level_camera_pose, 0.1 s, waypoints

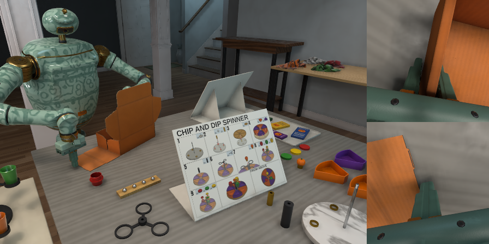R -475 597 957, 0 100 1, -57 0 -82, 0. L -232 597 1304, 30 92 -23, -58 -1 -81, 20. Base. Camera 617, 0 39 92, 100 1 0
R381649489500600501443500418000 L442649576530592477442499419020 B500500500

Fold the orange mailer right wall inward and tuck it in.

R382652489499600501443500418000 L443653576532592476442499418020
